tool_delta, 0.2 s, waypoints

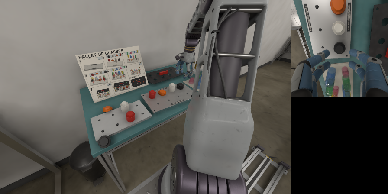R 259 339 660, 0 100 0, -44 0 90, 50, tips 18 -32 147, 18 33 147, -18 33 147, -18 -33 147. Base. Camera 467, 0 64 77, 100 0 0

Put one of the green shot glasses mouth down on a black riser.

R500500500500500500499i500500500m500500500r500500500 B500494502
